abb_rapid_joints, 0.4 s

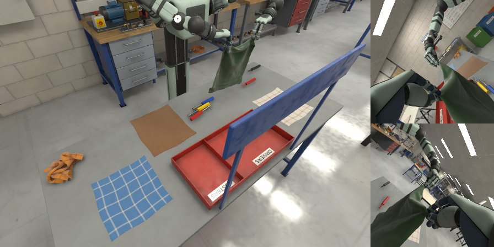R joints 141 40 24 96 -20 -40 -68, 530 -126 374, 11 41 -91, 25 87 42, 0, tips 13 45 102, 19 50 105, 4 32 102, -11 39 102. L joints 130 43 48 97 0 -36 -76, 531 71 376, 11 -41 -90, -22 88 -43, 0, tips 10 -35 104, 18 -40 105, 7 -44 106, -11 -38 102. Torso joints 838. Base. Camera 1146 -793 770, -57 39 -72, 58 82 -1
T_ROB_R: MoveAbsJ [141.0,40.1,24.4,95.9,-20.1,-39.6,-68.2], vmax, fine, tool0;
T_ROB_R: g_MoveTo 0.0;
T_ROB_R: Set_thumb [12.8,44.6,101.9];
T_ROB_R: Set_index [19.4,50.2,105.4];
T_ROB_R: Set_middle [4.2,32.1,102.0];
T_ROB_R: Set_ring [-10.8,38.6,102.3];
T_ROB_L: MoveAbsJ [130.0,42.8,48.1,96.5,0.5,-36.2,-76.4], vmax, fine, tool0;
T_ROB_L: g_MoveTo 0.0;
T_ROB_L: Set_thumb [10.1,-35.1,104.3];
T_ROB_L: Set_index [18.1,-40.4,104.9];
T_ROB_L: Set_middle [7.0,-43.8,106.2];
T_ROB_L: Set_ring [-10.7,-38.2,102.0];
Set_torso [837.6];
Set_base [0.0,0.0,0.0];

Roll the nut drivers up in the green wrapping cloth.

T_ROB_R: MoveAbsJ [143.3,40.6,23.4,99.6,-19.4,-37.6,-68.6], vmax, fine, tool0;
T_ROB_R: g_MoveTo 0.2;
T_ROB_R: Set_thumb [16.0,63.7,90.4];
T_ROB_R: Set_index [16.9,33.6,98.5];
T_ROB_R: Set_middle [4.4,29.2,100.1];
T_ROB_R: Set_ring [-10.8,38.8,102.3];
T_ROB_L: MoveAbsJ [131.8,44.9,47.1,99.9,1.1,-35.3,-76.9], vmax, fine, tool0;
T_ROB_L: Set_thumb [16.2,-63.5,89.3];
T_ROB_L: Set_index [15.6,-22.8,95.7];
T_ROB_L: Set_middle [4.0,-33.9,101.5];
T_ROB_L: Set_ring [-10.6,-38.2,101.9];
Set_base [-0.2,0.3,0.0];
